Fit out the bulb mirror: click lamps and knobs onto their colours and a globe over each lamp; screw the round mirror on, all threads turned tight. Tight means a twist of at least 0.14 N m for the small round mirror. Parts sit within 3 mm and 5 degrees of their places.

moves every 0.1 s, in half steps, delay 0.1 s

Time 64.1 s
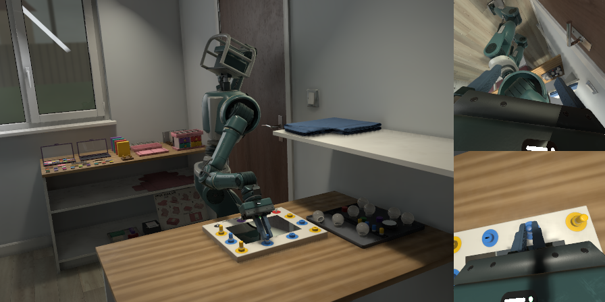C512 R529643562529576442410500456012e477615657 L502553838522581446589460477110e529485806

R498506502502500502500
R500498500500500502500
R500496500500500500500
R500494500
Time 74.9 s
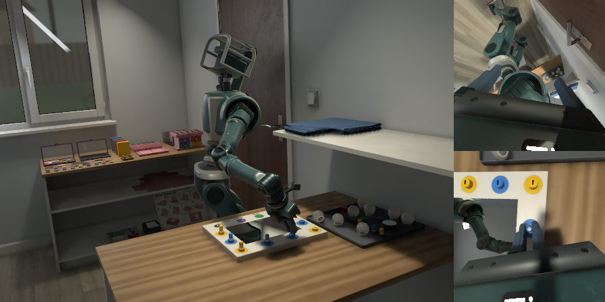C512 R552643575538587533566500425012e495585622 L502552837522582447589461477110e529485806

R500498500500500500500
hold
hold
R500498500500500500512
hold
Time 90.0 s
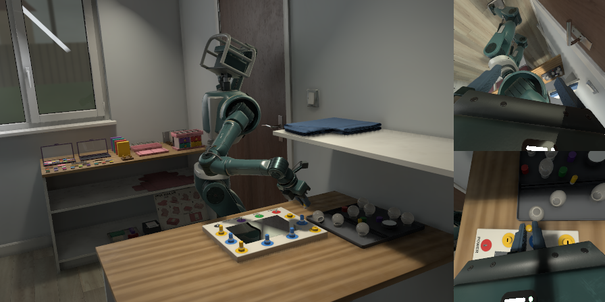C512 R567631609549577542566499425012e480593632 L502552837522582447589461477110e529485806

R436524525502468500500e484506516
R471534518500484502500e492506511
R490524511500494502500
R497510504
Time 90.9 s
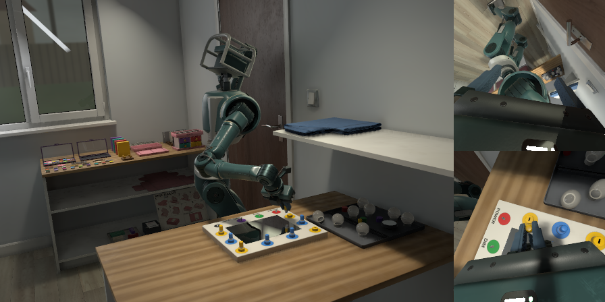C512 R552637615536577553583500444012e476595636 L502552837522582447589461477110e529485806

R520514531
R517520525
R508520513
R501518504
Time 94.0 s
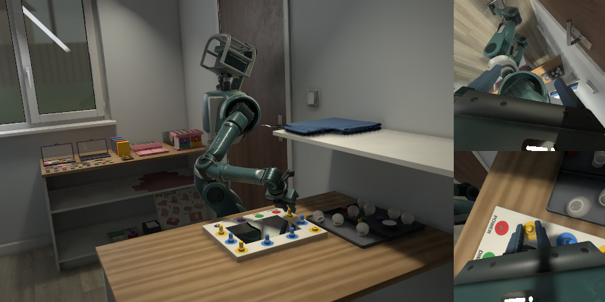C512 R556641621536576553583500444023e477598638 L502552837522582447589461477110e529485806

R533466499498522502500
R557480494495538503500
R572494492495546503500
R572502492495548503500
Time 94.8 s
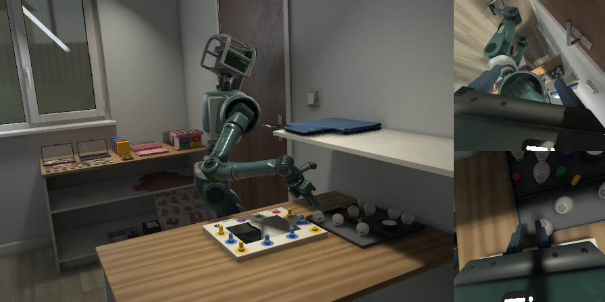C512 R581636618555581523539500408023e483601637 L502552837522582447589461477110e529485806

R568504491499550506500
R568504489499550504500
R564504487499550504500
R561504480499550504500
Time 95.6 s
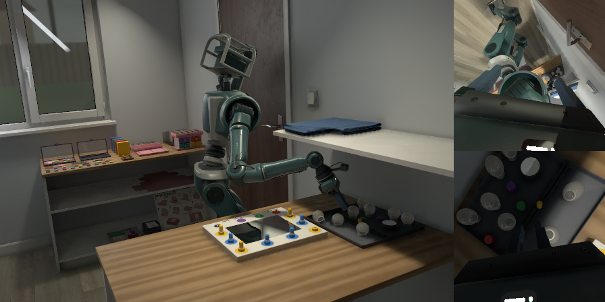C512 R609638609549585482464500407023e507605632 L502552837522582447589461477110e529485806

R521512463502532502500
R513516480500516502500
R507512491500508500500
hold
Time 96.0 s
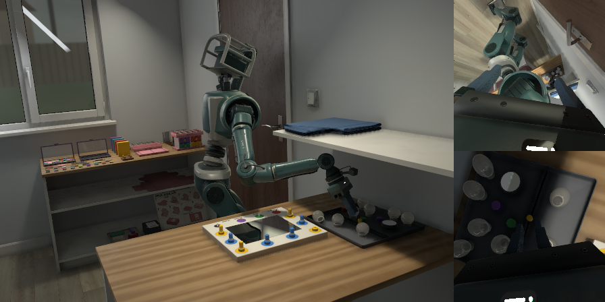C512 R613641602542587473446500416023e517605632 L502552837522581447589461477110e529485806

R500502500500500500500
hold
hold
hold
R507514493
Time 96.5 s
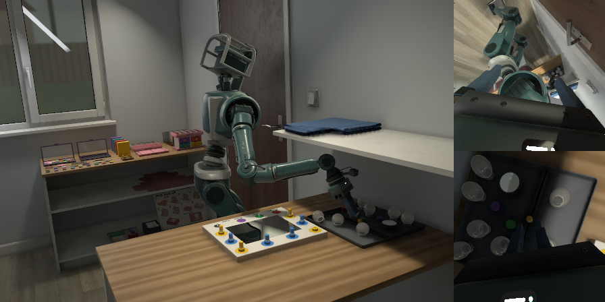C512 R614641602542587473445500416023e518605632 L502552837522582447589461477110e529485806

R514528488
R518532486
R518528488
R511516491
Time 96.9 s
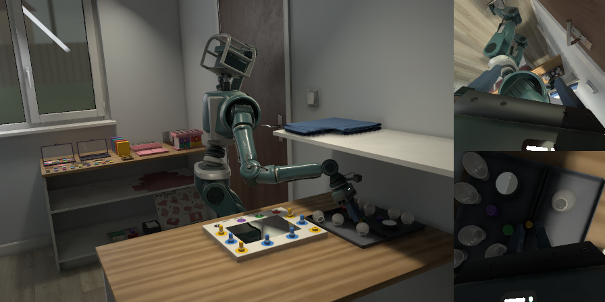C512 R617647599542587473445500416023e520606632 L502552837522582447589461477110e529485806

R505506497
hold
hold
R500500500500500500476
hold
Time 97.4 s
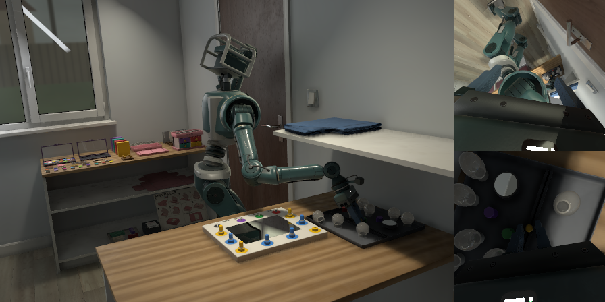C512 R618648598542586473445500416023e522606633 L502552837522582447589461477110e529485806

hold
hold
hold
hold
R500490500
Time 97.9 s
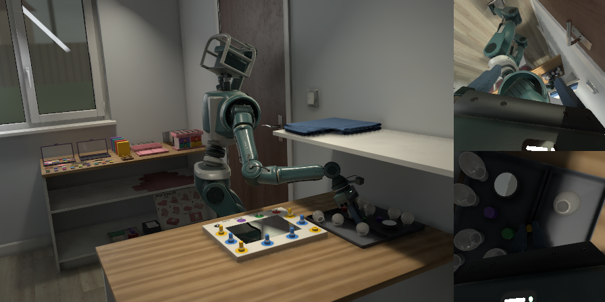C512 R618648598542586473445500416012e522606633 L502552837522582447589461477110e529485806

R498478500500498500500e498498498
R489472490500486500500e487490490
R479474479500472502500e475480480
R470474468500460502500e469472475
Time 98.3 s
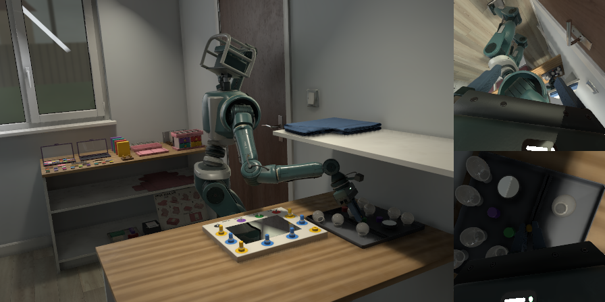C512 R617644598543586475449500414012e521605632 L502552837522582447589461477110e529485806

R463476462502452500500e467470477
R459476460502450500500e473472480
R459476460500450500500
R457478464500448502500
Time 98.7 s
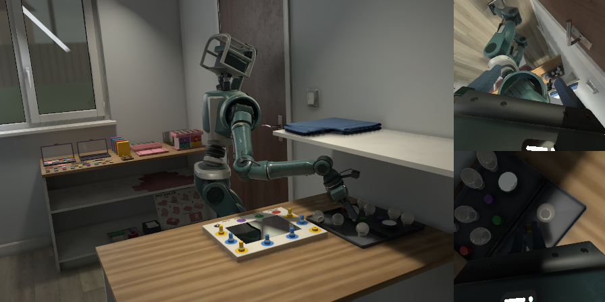C512 R609639590549587491481501402012e514598626 L502552837522582447589461477110e529485806

R454480467500448502500
R451484475500448500500
R446488480500448500500
R439494487500448500500
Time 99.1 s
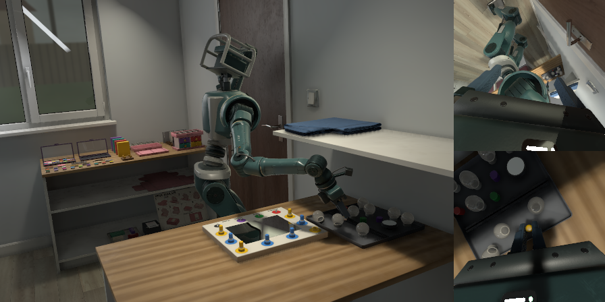C512 R599634583549586511521500402012e513592623 L502552837522581447589461477110e529485806

R436498493500448500500
R432500496500448502500
R432498498500448502500
R431500500500448502500
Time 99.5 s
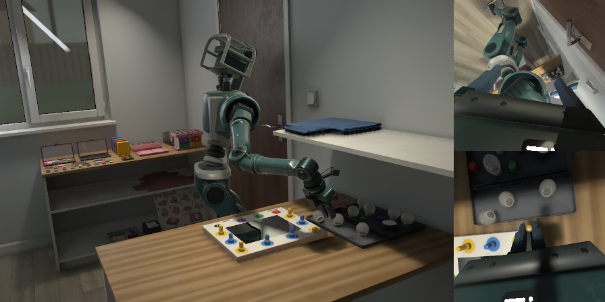C512 R584633580542586529557500418012e511588620 L502552837522582447589461477110e529485806

R437502499500452502500
R456510500500466500500
R473518502500482500500
R488514502500492502500
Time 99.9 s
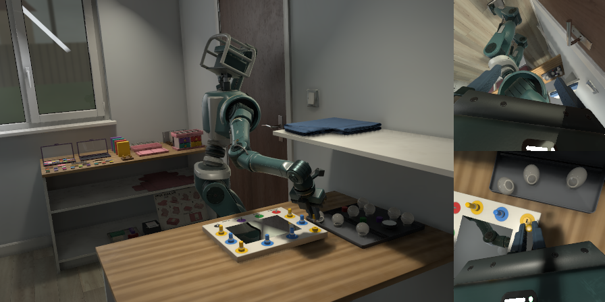C512 R572634580530586541581500441012e511584619 L502552837522582447589461477110e529485806

hold
hold
hold
hold
R509504511
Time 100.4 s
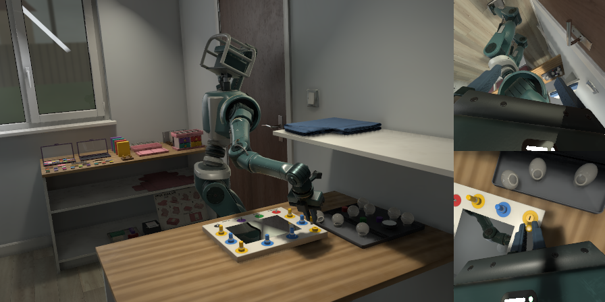C512 R570636581528587542583500444012e511584619 L502552837522582447589461477110e529485806

R517510523
R517518523e499522510
R514524518500500498500
R509522511
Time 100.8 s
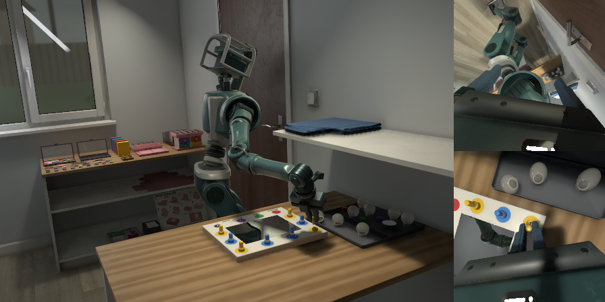C512 R573638584527587541583500444012e511587620 L502552837522581447589461477110e529485806

R501518504
R498516500
R498512500
R500506500
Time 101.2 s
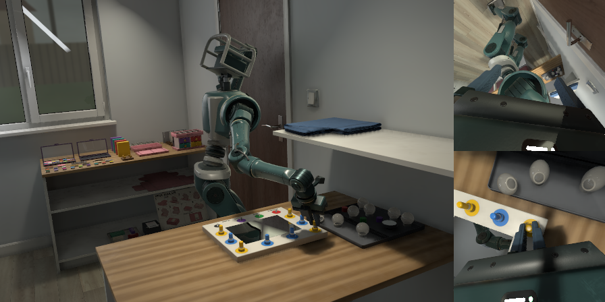C512 R574642586528586542583500444012e511589621 L502552837522582447589461477110e529485806

hold
hold
R496514501498500502500
R492524503
R490530503
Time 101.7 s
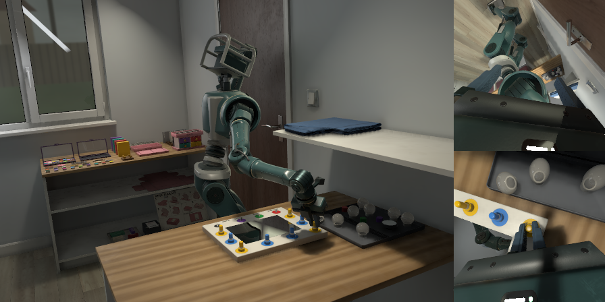C512 R574643586529587541583499444012e511589621 L502552837522581447589461477110e529485806

R487538504499502506500
R487540504
R487542504
R487542504499500506500
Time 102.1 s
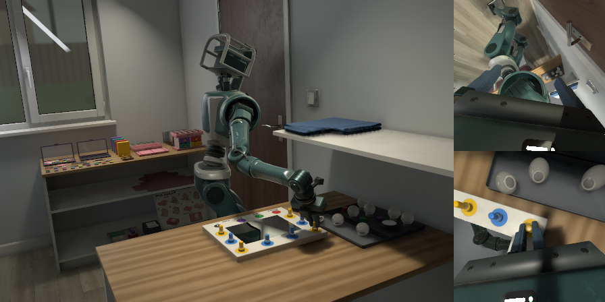C512 R574643586530587540583498444012e511589621 L502553837522581446589460477110e529485806

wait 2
R492526503
R496512501501500504500
R498504500
R500498500502498502500
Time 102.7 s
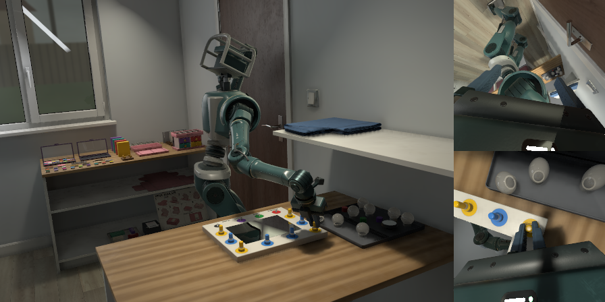C512 R574643586529586541583499444012e510589621 L502552837522581446589461477110e529485806

R500496500
hold
hold
R500496500500500500512
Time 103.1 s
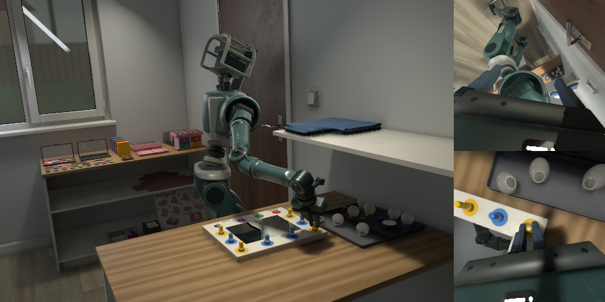C512 R574643586528586542583500444012e511589621 L502552837522582447589461477110e529485806

hold
hold
hold
R500498500
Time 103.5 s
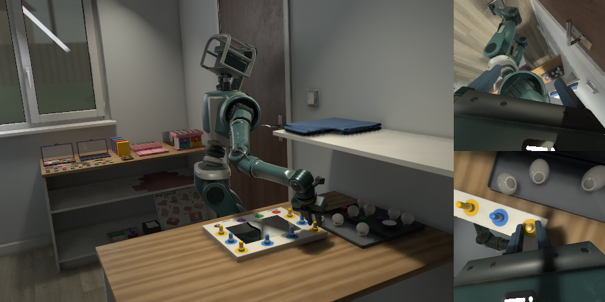C512 R574642586528586542583500444024e511589621 L502552837522582447589461477110e529485806

R502482500
R509466505500504500500
R540466520503514496503
R574474535507526493506
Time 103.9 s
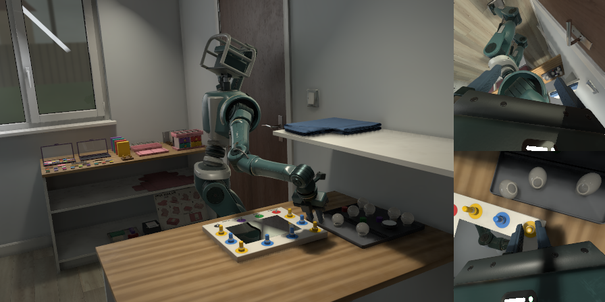C512 R576637587530586541581500442024e510588620 L502552837522582447589461477110e529485806

R595484544509534493500e520528515
R603494545509538491503
R606498547508538489500
R601502544508536489500
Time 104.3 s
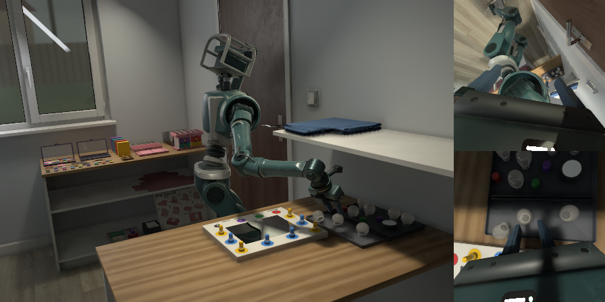C512 R597634596545581537564500423033e514593623 L502552837522582447589461477110e529485806

R591518543506532489500
R576536537503526490500
R549544525503516494500
R522538513
